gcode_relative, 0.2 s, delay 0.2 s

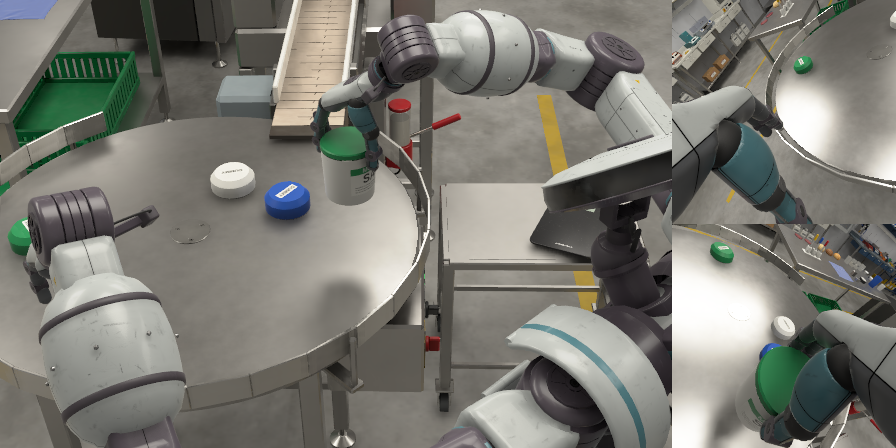R 724 8 1114, 0 -1 -100, 99 16 -1, 89, tips 22 6 154, 30 115 155, 5 115 155. L 635 588 1152, 0 0 -100, -100 0 0, 119, tips 22 14 152, 30 -130 154, 6 -130 154. Camera -367 939 2021, 62 -51 -60, -66 -75 -4

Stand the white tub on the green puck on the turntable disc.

T1 G91 G1 X0.4 Y47.7 Z-2.6 A-0.3 B-0.2 C-0.1 S74.3
